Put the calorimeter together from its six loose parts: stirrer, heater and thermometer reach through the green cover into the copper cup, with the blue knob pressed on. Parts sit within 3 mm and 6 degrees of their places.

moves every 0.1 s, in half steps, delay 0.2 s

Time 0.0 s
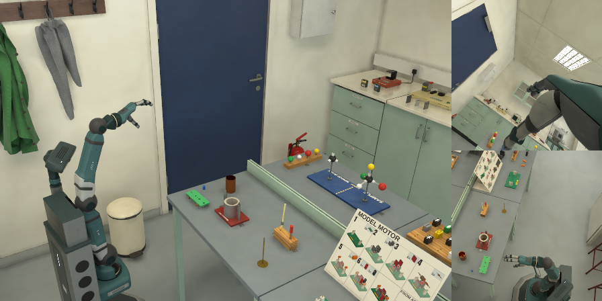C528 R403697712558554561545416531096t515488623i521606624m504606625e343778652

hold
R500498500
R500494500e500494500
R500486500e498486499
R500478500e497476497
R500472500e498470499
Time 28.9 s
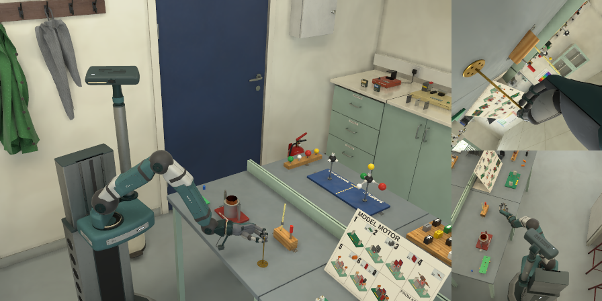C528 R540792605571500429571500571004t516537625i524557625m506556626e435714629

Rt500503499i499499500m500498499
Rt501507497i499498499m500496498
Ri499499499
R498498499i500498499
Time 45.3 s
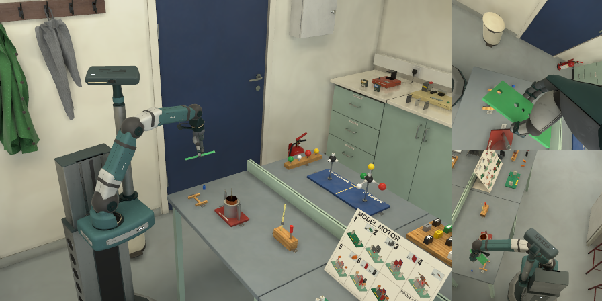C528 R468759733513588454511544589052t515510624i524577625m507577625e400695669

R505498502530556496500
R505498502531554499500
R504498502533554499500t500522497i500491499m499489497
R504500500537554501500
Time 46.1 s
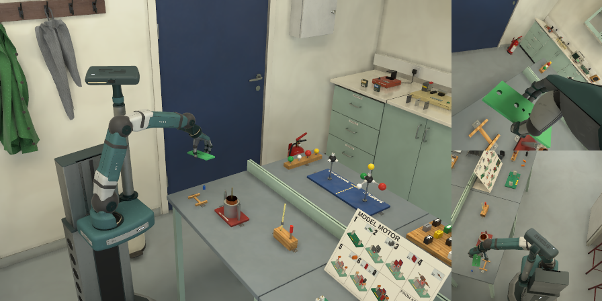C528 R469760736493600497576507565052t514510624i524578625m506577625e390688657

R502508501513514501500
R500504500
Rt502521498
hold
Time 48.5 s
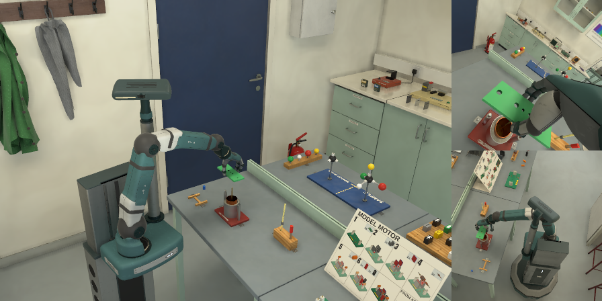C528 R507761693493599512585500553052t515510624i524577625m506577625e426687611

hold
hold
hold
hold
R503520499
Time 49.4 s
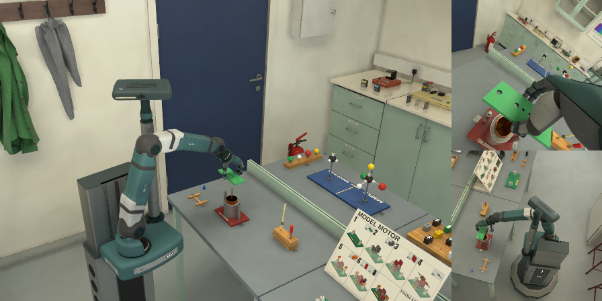C528 R508767693493599511585500553052t515510624i524577625m506577625e427687612

R505546498
R503532499
R501524498
R498520499
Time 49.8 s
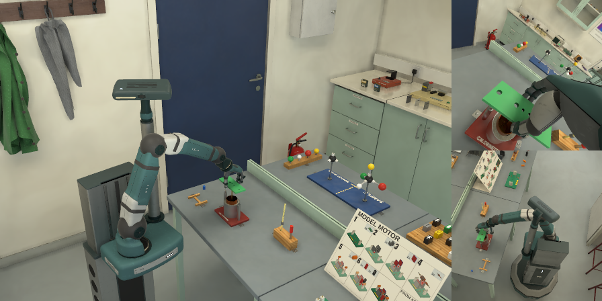C528 R509778692493599510585500553052t515510624i524577625m506577625e430689615

R500516500
R500508500
hold
hold
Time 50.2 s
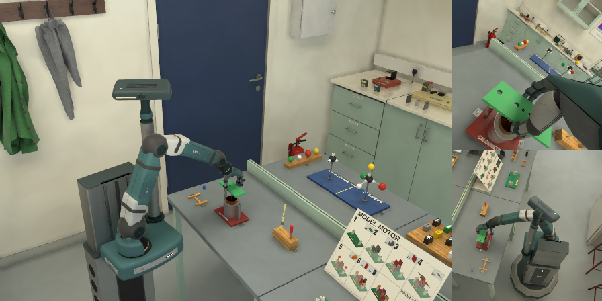C528 R509782692493599510585500553052t515510624i524577625m506577625e432689616

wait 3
R499516497498498499500
R500534496
R502542496
R501538498
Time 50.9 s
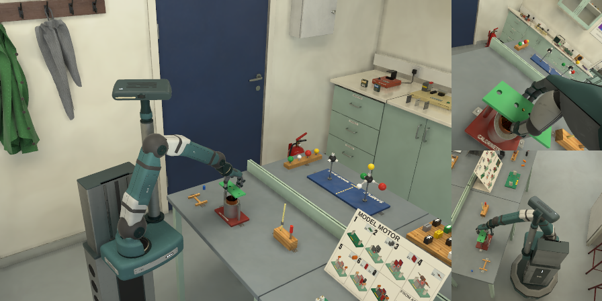C528 R509784692493599510584500554052t515510624i524577625m506577625e432690617

R500528500
R500520500
R500512500
R499506502
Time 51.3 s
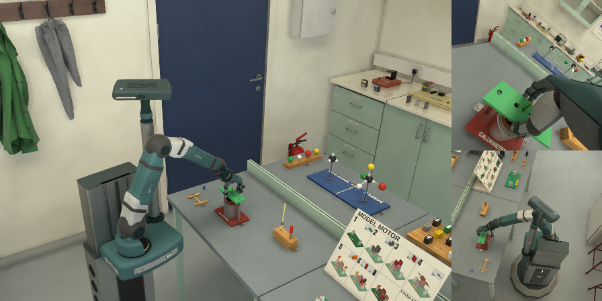C528 R509791692493599509584501554052t515510624i524577625m506577625e435691619

R497502501
R496500500
R496502498
R497502497
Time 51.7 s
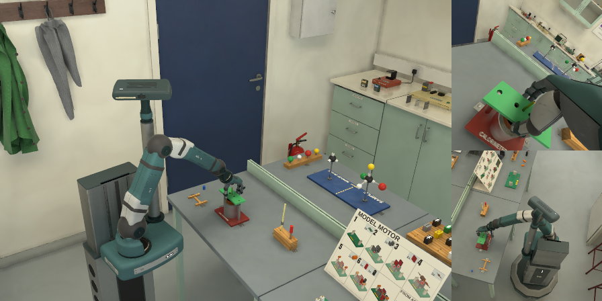C528 R509793692493599510584500554052t515510624i524577625m506577625e436692620

Rt503522497i499490499m500489498
R500502496
R502502496
R503502499
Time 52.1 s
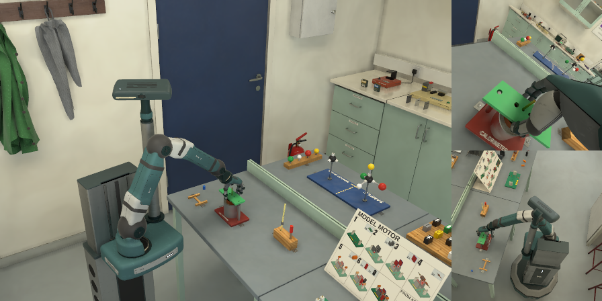C528 R509793692493599510584500554052t515510624i524578625m506578625e435692619

hold
R504500502t501521497m499488497
R503500503
R501502503
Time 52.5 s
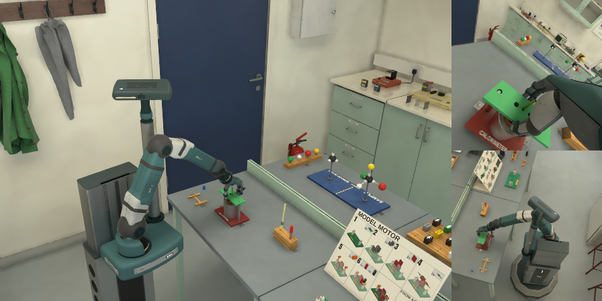C528 R509794692493599509584501554052t516510624i524578626m507578626e436692620

hold
R498500499
hold
hold
hold
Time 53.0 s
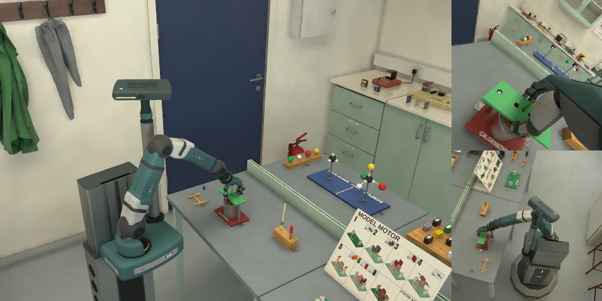C528 R509794692493599509584500554052t516510624i524577626m506577626e436692620

R498506499
R498512499
R500510500
R500504500
Rt500522497
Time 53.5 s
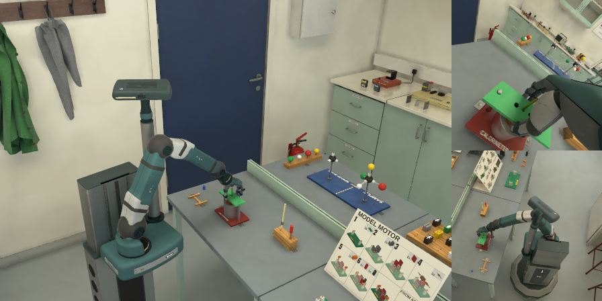C528 R509796692493599509584501554052t515510624i524577626m506577626e436692620

hold
Rt500516499i499493499m500492498
Rt501505500i500498500m500497500
Rt501499500i500501500m500501500
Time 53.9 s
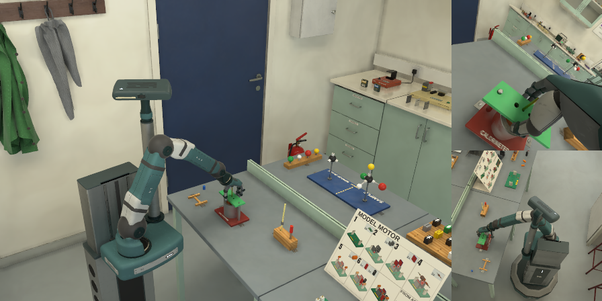C528 R509796692493599509584501554053t515509624i524577626m506577626e437693621

Rt501497500i500503500m500503500
Rt500495500i500505500m500505500
Rt500492500i500512500m500513499
Rt500495500i500509500m500510500
Rt499500500
R501498498t500503500m500501500
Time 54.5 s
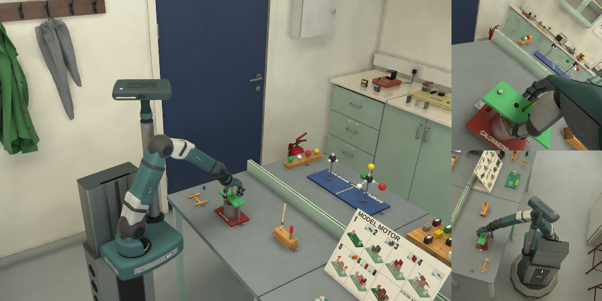C528 R509796692493599509584500554065t515504624i524584626m506584626e437693621

R501480498
R500458500
R500438500
R500428500
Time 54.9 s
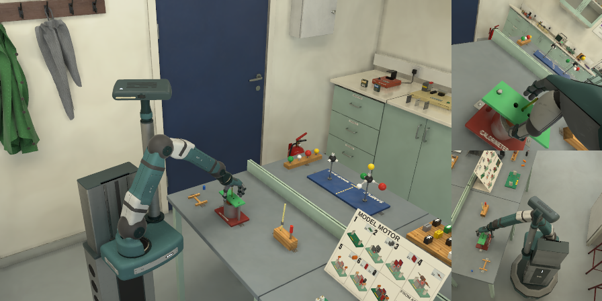C528 R509794692493599509584501554071t515504624i524589626m506590626e436692620

R506428496
R511434494500502500500
R517450492
R523468488498504499500
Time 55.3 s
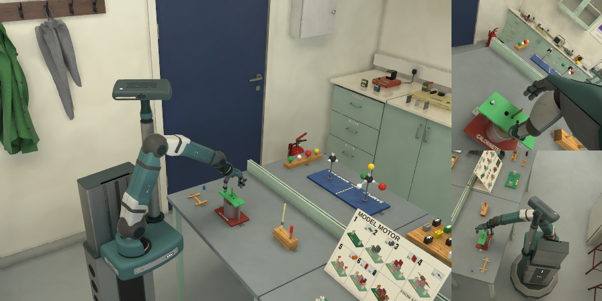C528 R510781692494599509584500554070t515504624i524589626m506590626e432689616

R543476478498506499500
R564476465498510499500
R586478449496512498500
R601482436495514498500
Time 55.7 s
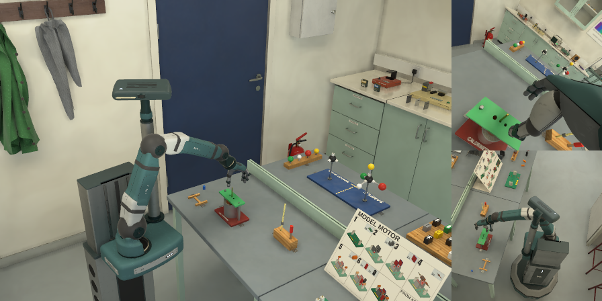C528 R515773689494599509586500552070t515504624i524589626m506590626e431689614

R608488425495516496500
R607494417495516496500
R602498410495516496500
R599500406495516498500
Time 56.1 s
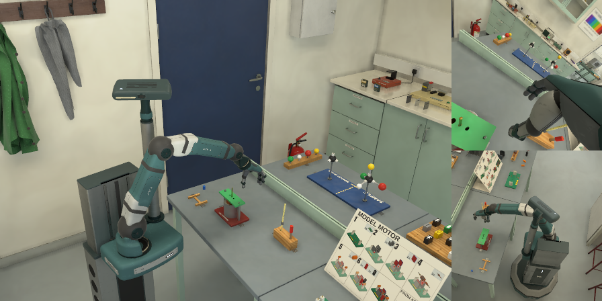C528 R534769678496600507590501543070t515504624i524589626m506590626e439692614

R594504402495516498500
R591510398495516498500
R587518394495514496500
R580530395495514496500
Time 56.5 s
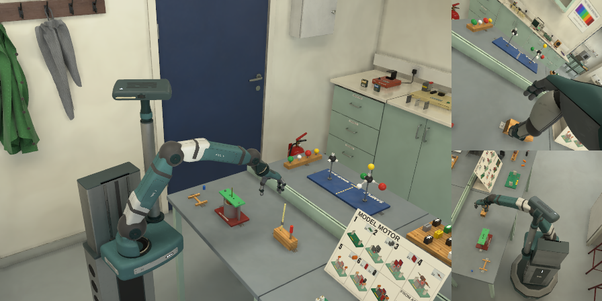C528 R554769660498600504595501533070t515504624i524589626m506590626e450696612

R563546408496512498500
R545556428496510498500
R527552455
R512540477
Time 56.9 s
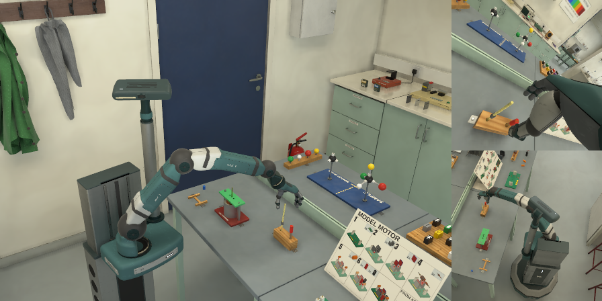C528 R570775640499600501597501523070t515504624i524589626m506590626e460702608

R504522491
R499508497
R498500499
hold
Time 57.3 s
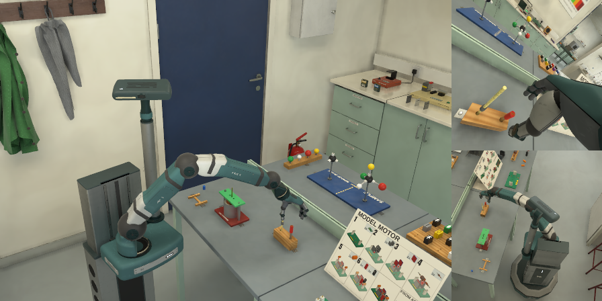C528 R574784634500600500598500521070t515504624i524589626m506590626e464705607

R500502500t500506500i500495500m500494500
R500522500t500512500i500489500m500488500
R501540498t500512500i500489500m500488500
R501552498t500511500i500489500m500488500
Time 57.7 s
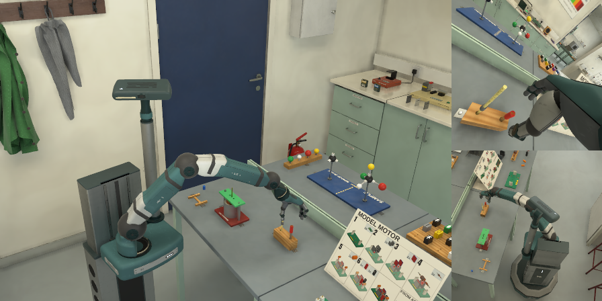C528 R574784634500600500598500521068t515505624i524588626m506589626e464705607

R500550500t500510500i500489500m500489500
R498542499t500508500i500494500m500494500
R498532499t500502500i500495500m500496500
R500518500t500503500
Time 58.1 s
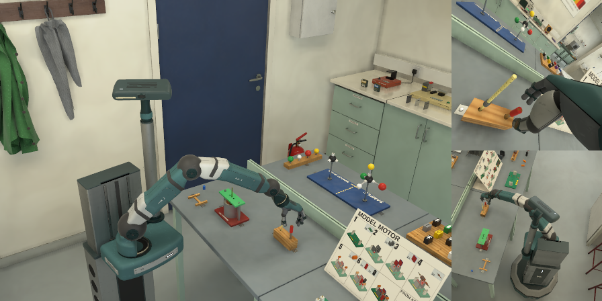C528 R574793634500600500598500521039t515519624i524574626m506573626e466708607

R500506500t500502499i499496499m500497499
Rt500502500i500499500m500499500
hold
Rt500503500i500496500m500495500
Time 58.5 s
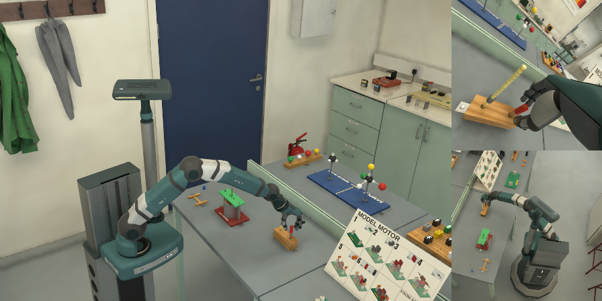C528 R574797634500600500598500521029t515524624i524568625m506568625e467709607

Rt500504500i500494500
Rt500505500i500494500m500494500
Ri500495500m500495500
Rt500504500i500494500m500495500
Rt500504500i500494500m500495500
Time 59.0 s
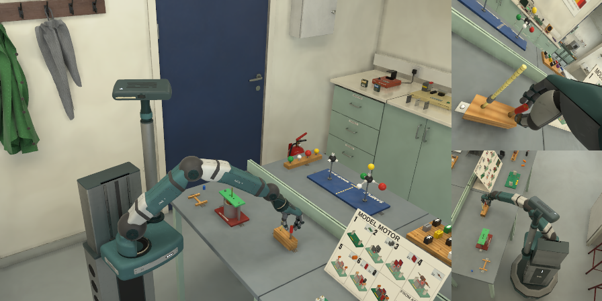C528 R574797634500600500598500521020t516528624i524563626m506563625e467709607

Rt499504500i500494500m500495500
Rt499504500i500494500m500495500
Rt499500500i500498500m500494500
Rt501504499i499498499m500499499
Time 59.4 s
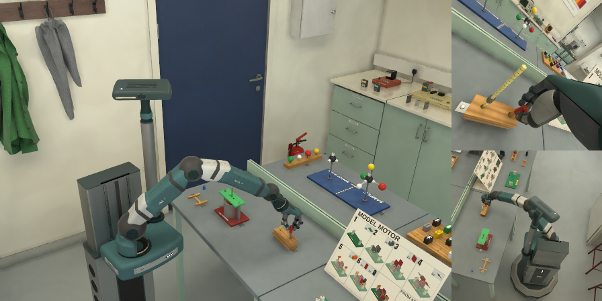C528 R574797634500600500598500521010t515532624i524557626m506557626e467709607

Rt501508497i499497498m500498498
Rt501512496i499496498m500498497
R500496500t501508498i499496499
R500480500
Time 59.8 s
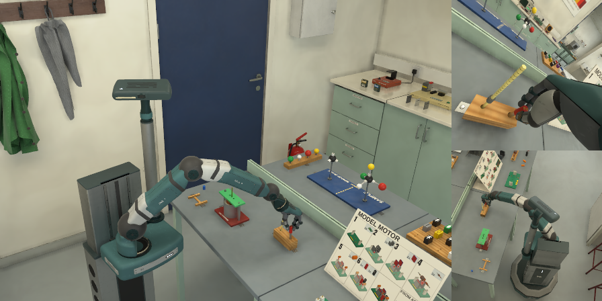C528 R574797634500600500598500521008t515532624i524555626m506556626e467709607

R500458500
R500442500
R500434500i499496498
R500420500
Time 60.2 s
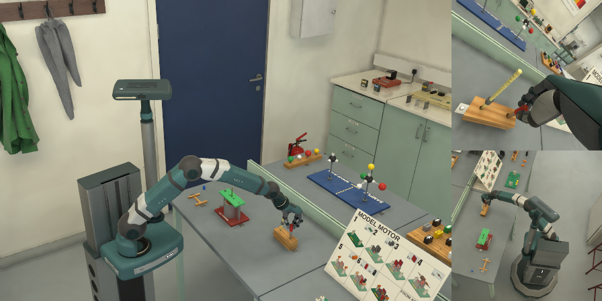C528 R574794634500600500598500521007t516533624i524555626m507556625e466708607

R500404500
R500386500
R500374500
R499366502
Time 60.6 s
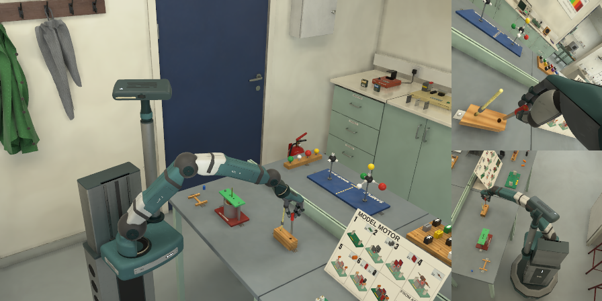C528 R574777634500600500598500521007t516533624i524555625m507556625e462704606

R496366505
R488368517500498500500t500509498i499495499m500496499
R479374532500494500500t501510497i499495498
R466388553500490500500i499494498
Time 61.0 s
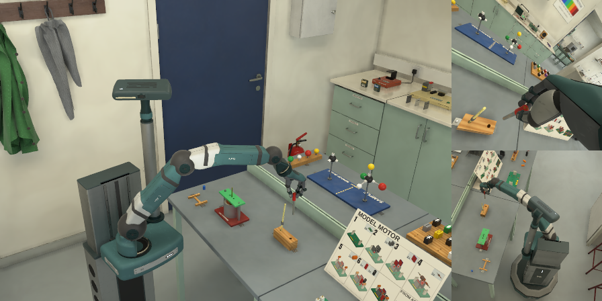C528 R574751634500600500598500521007t516533624i524555625m507556625e460702606

R453404571500486500500m499495498
R438430590500482500500
R426452601500480500500
R417474603499478502500
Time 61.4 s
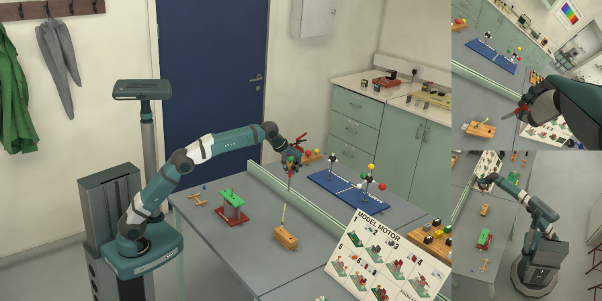C528 R567728644500600500596500527007t516534624i524555626m507556625e459702609

R410488602499478502500
R403498599502478501500
R398500597502478501500
R394500591500476500500
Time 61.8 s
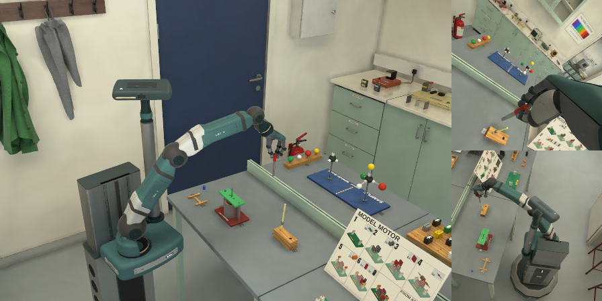C528 R551721664500600499591500542006t516534624i524555626m506556625e450697614

R394504586500476500500
R392518581500476500500
R390536574501478503500
R401564561501480503500
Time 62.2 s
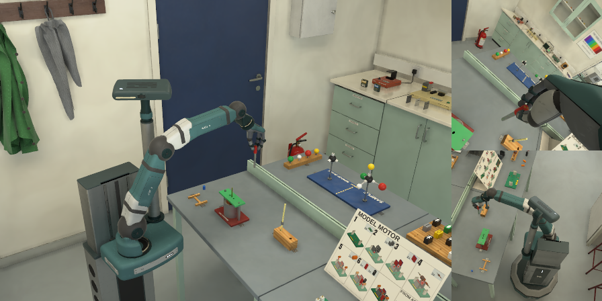C528 R531721681501600500583500556006t516534624i524555626m506556625e437691614

R417590548501484503500
R439612534500488500500
R457622522500492500500
R477614512
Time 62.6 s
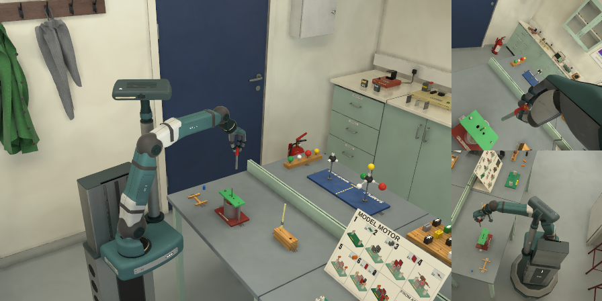C528 R512734693500600500574500567006t516534624i524555626m506556625e427687612

R489598506
R495568502500500500500
R497544501
R498520499
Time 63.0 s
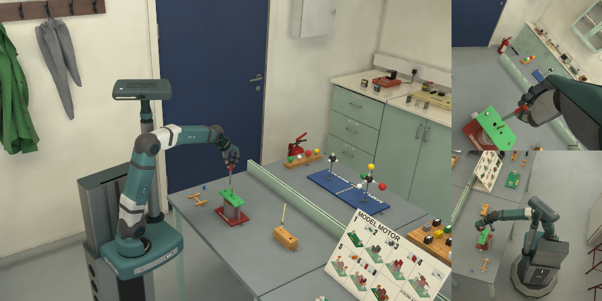C528 R506756696500600500571500570006t516534624i524555626m506556625e426687613

hold
hold
R500498500500500500500
hold
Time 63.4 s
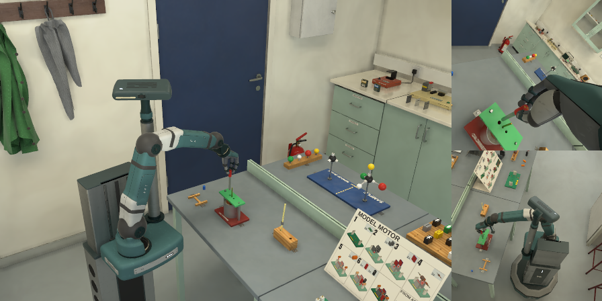C528 R506762696500600500571500570006t516534624i524555626m506556625e427687613

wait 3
R502514496
R502528495501500498500
R501532494
R500524496
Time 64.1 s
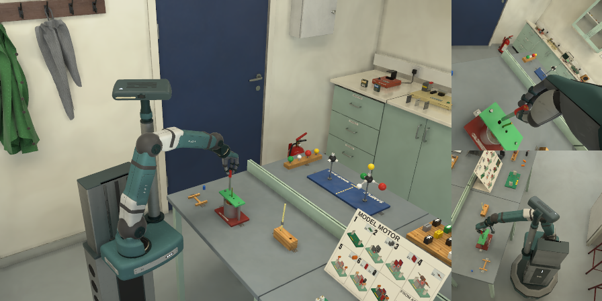C528 R506764696500600500571500570006t516534624i524555626m506556625e427687614

R499520497
R500518500
R500516500
R500514500
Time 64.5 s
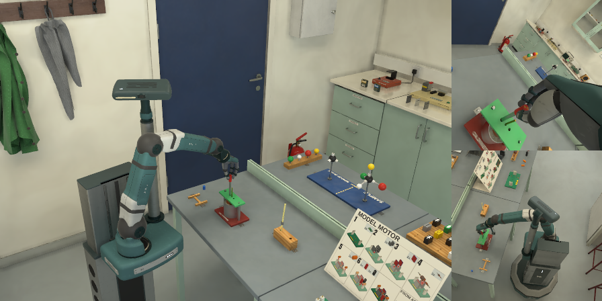C528 R506769695501600500571499570006t516534624i524555626m506556625e428688614

R500510500
Rt500509497m500495497
hold
hold
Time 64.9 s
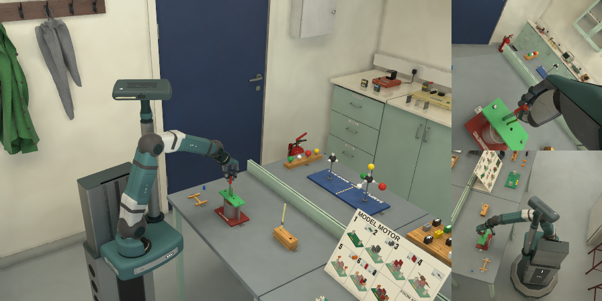C528 R506772696501600500571499570006t516534624i524555626m506556625e428688615

hold
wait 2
R501516498
R501534498
R500548500
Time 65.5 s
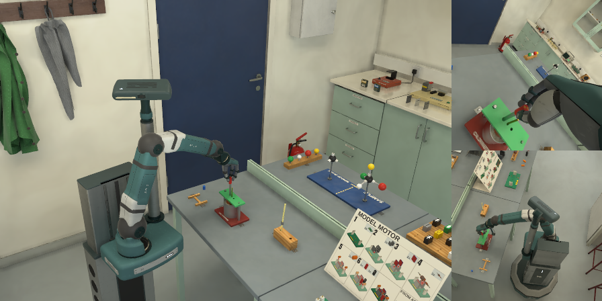C528 R506772696501600500571499570006t515534624i524555625m506556625e428688615

R500552500
R498552499
R500548500
R500536500
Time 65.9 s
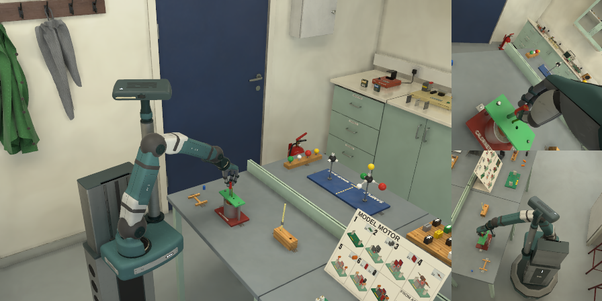C528 R506780696501600500571499570006t515534624i524555625m506556625e431689617

R500524500
hold
R499504497
hold
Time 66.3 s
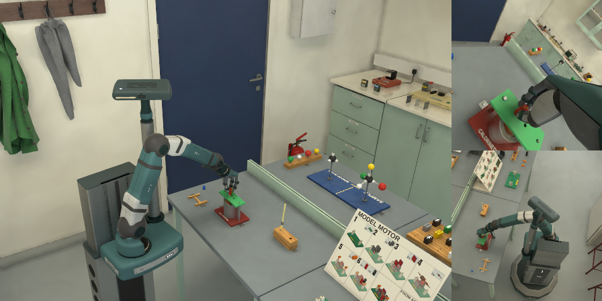C528 R506788696501600500571499570006t515534624i524555625m506556625e433691620

hold
Rt500507498i499496498m500497498
Rt500502500i500499500m500499500
Rt500499500i500501500m500501500
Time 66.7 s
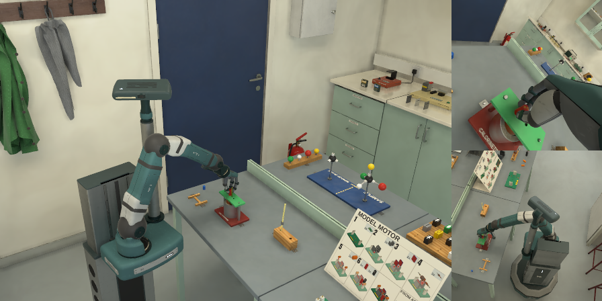C528 R506789695501600500571499570006t515534624i524555625m506556625e433691620

Rt500497500i500503500m500503500
Rt500495500i500505500m500505500
Rt500491500i500511500m500510500
Rt500495500i499510500
